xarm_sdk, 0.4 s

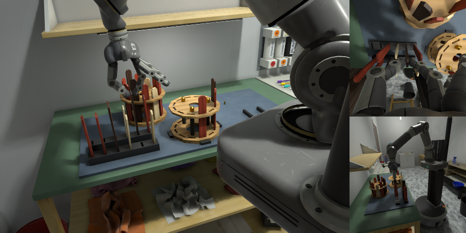R 631 127 213, -2 -7 -100, -27 -96 7, 6, tips 0 -17 175, 30 124 157, 0 12 178, -30 122 159. Base. Camera -137 426 521, 76 -46 -46, -55 -84 -6
arm.set_servo_cartesian([631.2, 127.0, 212.9, 175.8, -0.1, -15.6])
arm.set_gripper_position(35)
arm.move_thumb(0.0, -17.3, 175.4)
arm.move_index(30.3, 124.4, 157.0)
arm.move_middle(0.0, 12.3, 178.1)
arm.move_ring(-30.3, 122.3, 159.2)
base.move(0.0, 0.0, 0.0)

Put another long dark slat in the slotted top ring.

arm.set_servo_cartesian([631.1, 127.2, 229.0, 175.9, -0.1, -15.6])
arm.set_gripper_position(0)
arm.move_thumb(0.0, -12.2, 173.7)
arm.move_index(30.3, 122.4, 159.0)
arm.move_middle(0.0, 2.7, 174.6)
arm.move_ring(-30.3, 123.3, 158.2)
